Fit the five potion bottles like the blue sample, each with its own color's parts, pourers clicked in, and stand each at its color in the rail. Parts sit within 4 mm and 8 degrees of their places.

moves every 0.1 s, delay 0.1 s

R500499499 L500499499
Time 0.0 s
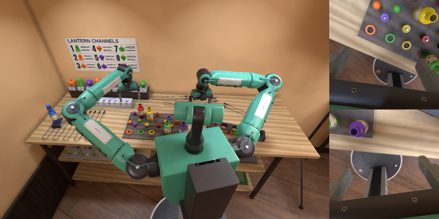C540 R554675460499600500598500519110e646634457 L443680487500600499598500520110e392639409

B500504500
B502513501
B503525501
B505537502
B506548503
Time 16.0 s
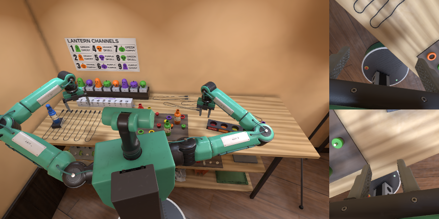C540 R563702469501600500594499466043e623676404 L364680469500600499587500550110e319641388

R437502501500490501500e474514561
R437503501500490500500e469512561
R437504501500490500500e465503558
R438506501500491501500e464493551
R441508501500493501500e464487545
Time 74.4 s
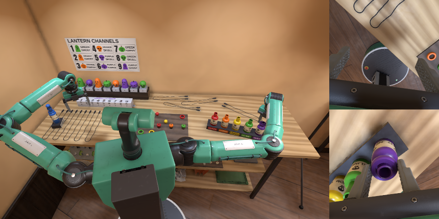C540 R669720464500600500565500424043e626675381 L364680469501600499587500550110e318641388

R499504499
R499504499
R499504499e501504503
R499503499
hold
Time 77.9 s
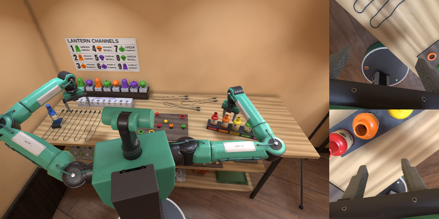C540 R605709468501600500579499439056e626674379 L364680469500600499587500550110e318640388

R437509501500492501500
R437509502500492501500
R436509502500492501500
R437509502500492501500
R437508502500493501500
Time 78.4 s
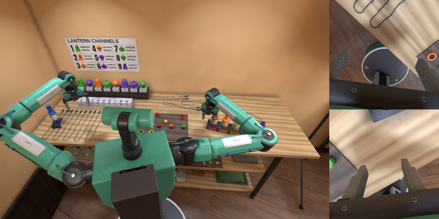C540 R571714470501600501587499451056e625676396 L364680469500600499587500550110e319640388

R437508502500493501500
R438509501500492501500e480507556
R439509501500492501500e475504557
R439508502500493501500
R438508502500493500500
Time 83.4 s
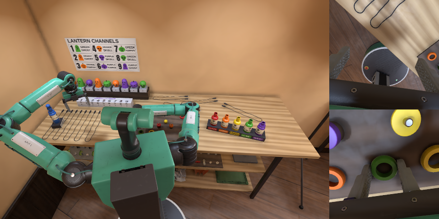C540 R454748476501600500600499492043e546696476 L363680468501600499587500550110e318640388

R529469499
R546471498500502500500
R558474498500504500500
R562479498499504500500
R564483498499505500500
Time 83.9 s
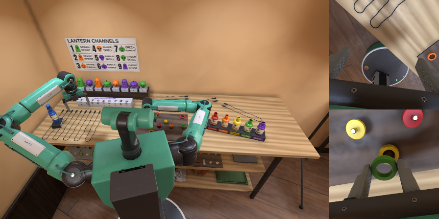C540 R475733476500600501599500489043e564689472 L363680468501600499587500550110e318640388

R564485498500506499500
R565486498500506499500
R565487499500506500500
R565488498499506500500e551489452
R565489498499506499500e545488450
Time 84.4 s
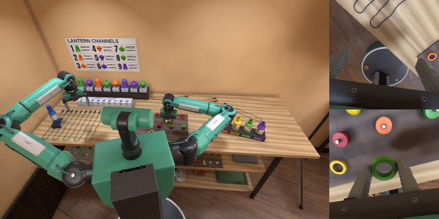C540 R510726475499600501598501478043e596684452 L363680468501600499587500550110e318640388

R564490498500507499500
R564490498500507499500
R564490498500506500500
R564489498500506500500
R564489498500506499500
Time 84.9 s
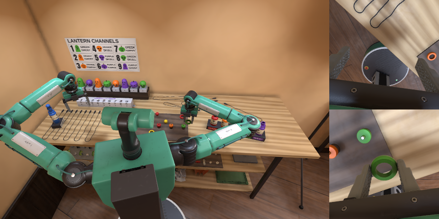C540 R545720474499600500594501467043e617679421 L363680468501600499587500550110e318641388

R563489498500506499500
R563489498500506499500
R564489499500506499500
R564489499500506499500e506499468
R564489498500506500500
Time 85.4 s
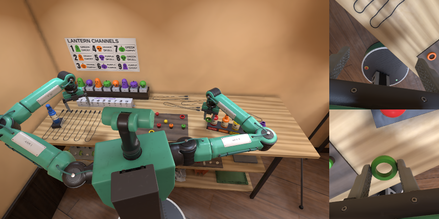C540 R580715473500600500590500456043e625676395 L364680468501600499587500550110e318641388

R563489498500506500500
R564490498500506499500
R564491499500506499500
R563491499501506499500e501502492
R563492499501506499500
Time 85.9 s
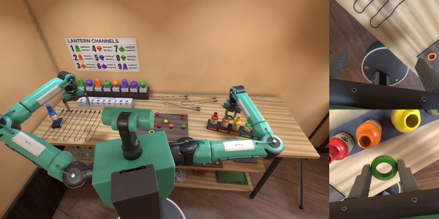C540 R615710471499600500584501446043e626674381 L364680469501600499587500550110e319641388

R563494498500505499500
R560498498500503499500
R552501499500502499500
R537508500e500503508
R521512500
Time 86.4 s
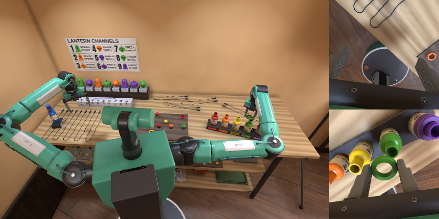C540 R647709470499600500581501441043e626674381 L364680469500600499587500550110e318640388

R508508501
R501502500
hold
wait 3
R498498499
R497498499
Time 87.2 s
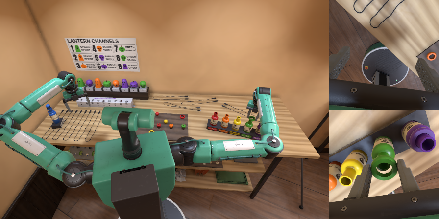C540 R650713470500600500581500441043e626675382 L364680469501600499587500550110e318640388

hold
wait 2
R499499499
R499500499
R499502499
R499503498
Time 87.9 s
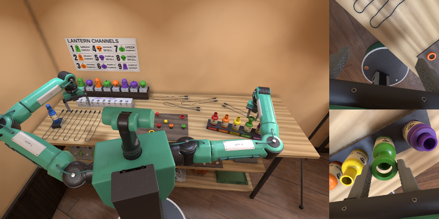C540 R650713470500600500581500441043e626675382 L364680469501600499587500550110e318640388

R499504498
R500504499
R500504499
R499504499
R499504498
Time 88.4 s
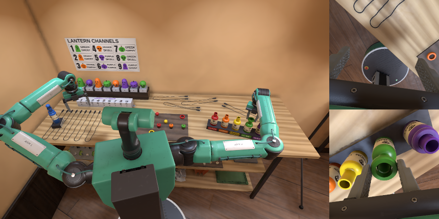C540 R650715470500600500581500441043e626675381 L364680469501600499587500550110e318640388

R499504498
R499504499
R499504499
R500504499
R500504499
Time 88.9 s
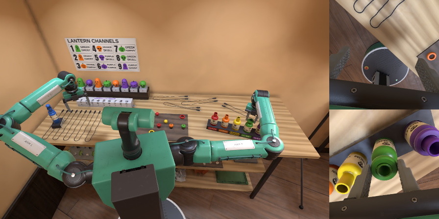C540 R650719470500600500581500441043e626675381 L364680469501600499587500550110e318640388

R499504499
R499504498
R500504498
R500504499
R499503499
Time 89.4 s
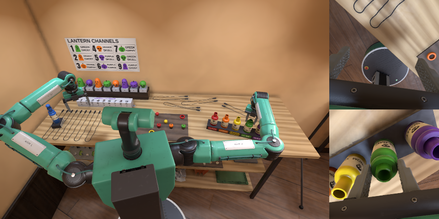C540 R650722470500600500581500441043e626675380 L364680469501600499587500550110e318640388

R499501499
hold
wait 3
R499500498
hold
hold
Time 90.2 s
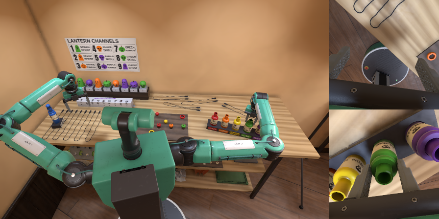C540 R650723470500600500581500441043e626675380 L364680469501600499587500550110e318640388

hold
R500499499
hold
R499499499
hold
R499499499500500500513
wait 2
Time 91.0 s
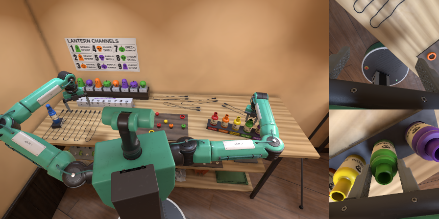C540 R650723470500600500581500441051e626675380 L364680469500600499587500550110e318640388

hold
R499495498
R500484498
R499472499
R496465499
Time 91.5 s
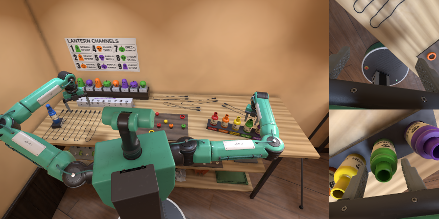C540 R650720470499600500581500441056e626674380 L364680469500600499587500550110e318640388

R489466499500500499500
R473474499
R457484500500498500500e500502499
R445493500500496500500e500503498
R438499500500495500500e500502502
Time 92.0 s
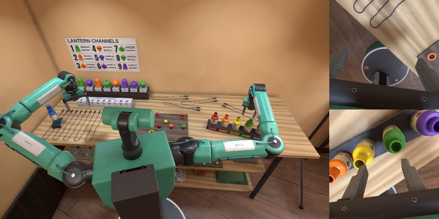C540 R639706470500600500581500442056e626674381 L364680469500600499587500550110e318640388

R436503499500495501500e500501504
R436505499500494501500e500501508
R436507499500493501500e500502511
R436509500500493501500
R436511500500493501500
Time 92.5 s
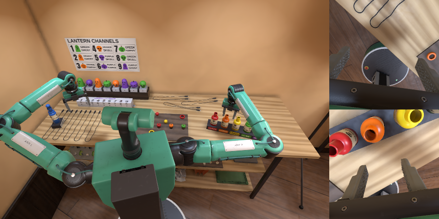C540 R606708471501600500587499451056e626675383 L364680469500600499587500550110e318640388

R436511500500493501500
R437511499500493501500
R437511499500493501500
R437511500500493501500
R437511500500493501500
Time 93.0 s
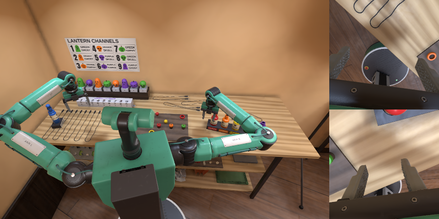C540 R572714472501600500593500462056e625676397 L364680469500600499587500550110e318640388

R437512500500493500500
R437511500500493500500
R438511499500493501500e475507555
R438511499500493501500e470505555
R438511500500493501500e466507555
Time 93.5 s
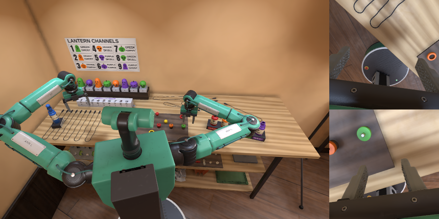C540 R538720473501600500597499474056e616680425 L363680469500600499587500550110e318640388

R438512500500493501500e460509554
R439512500500493501500e456510551
R439513499500494500500e451510549
R440514499501494500500e450513544
R440515500501494501500e446513539
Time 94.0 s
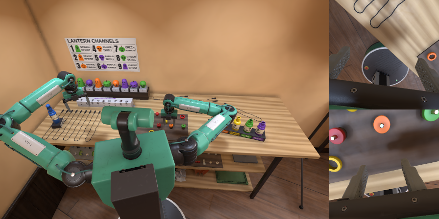C540 R504728474501600499599499487056e594684454 L363680469501600499587500550110e318640388

R443517500500496501500e448511533
R450518500500497501500
R464519500
R478517499
R491509499
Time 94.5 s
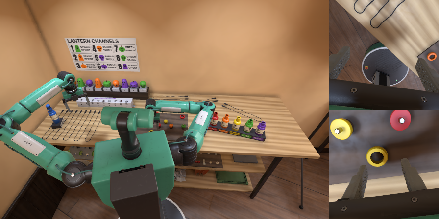C540 R476737475501600500600499494056e568690470 L363680469501600499587500550110e318640388

hold
hold
hold
R501500500
hold
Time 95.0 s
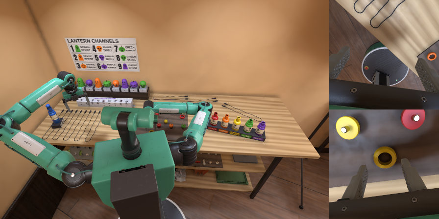C540 R473740475500600500600500494056e566692471 L363680468501600499587500550110e318640388

R502500500
hold
R502499500
hold
hold
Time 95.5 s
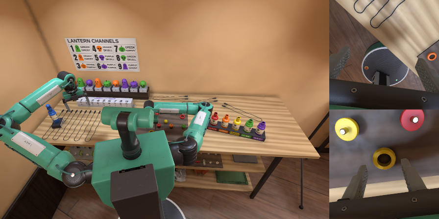C540 R474740475500600500600500494056e566692471 L363680468501600499587500550110e318640388

hold
R500511499
R500521499
R501521499
R501514500
R501507499
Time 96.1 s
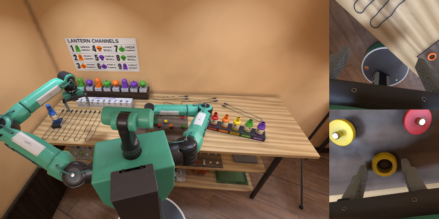C540 R474748475500600500600500494056e567696470 L363680469501600499587500550110e318640388

hold
hold
R500499499500500500460
R500499499500500500460
R501499500500500500460
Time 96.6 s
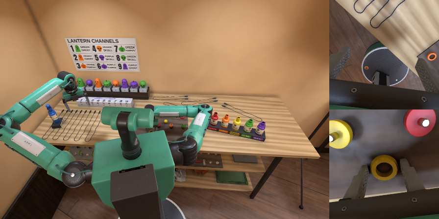C540 R474749475500600500600500494043e567696470 L363680468501600499587500550110e318640388

R501499500500500500490
R501499499500500500490
R500499499500500500490
hold
hold
R501499499
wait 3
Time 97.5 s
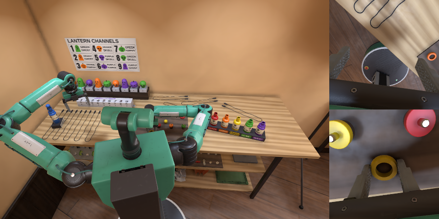C540 R474749475500600500600500494043e567696470 L363680468501600499587500550110e318640388

hold
hold
R500499499
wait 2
R501499499
hold
R501497499
R504487499
R511476499
R526470500500501500500
R541470500
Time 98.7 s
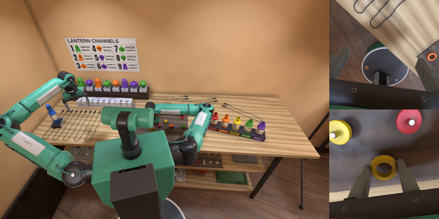C540 R477742475500600500600500494043e568694469 L363680469501600499587500550110e318640388

R552473501500503500500
R557478501500504500500
R559481501500504500500
R560482500500505499500
R560484500500505499500e544486456
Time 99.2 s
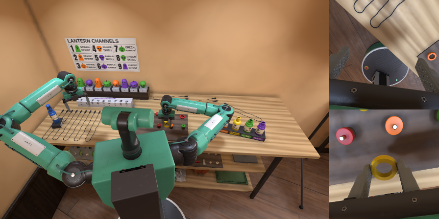C540 R506729475499600500599501488043e593686454 L363680468501600499587500550110e318640388

R560486501499505499500
R560487501499505500500
R560487501500505500500
R560487501500504499500
R560487501500504499500
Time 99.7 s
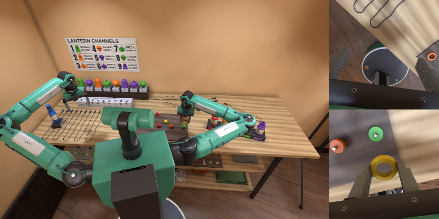C540 R539722476499600500598501479043e615680427 L364680468501600499587500550110e318640388

R560488501500505499500
R560488500500505499500
R560488501500505500500
R560487501501505500500
R559488501501505499500
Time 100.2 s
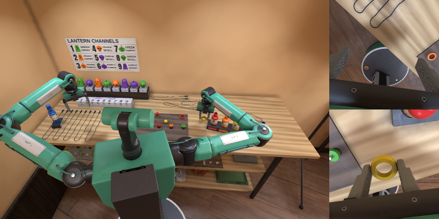C540 R572715476499600500595501470043e624677402 L364680468501600499587500550110e318640388

R559488501500505499500
R560489501500504499500e503499482
R561490501500504499500e502502485
R560491501500505499500e501500490
R559493501500504499500e501501493
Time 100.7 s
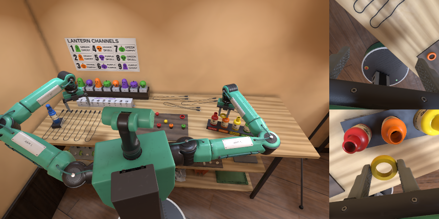C540 R605710477499600500593501462043e626675389 L364680469501600499587500550110e318640388

R555496501500503499500
R548500501
R533506500
R518511500
R507508500
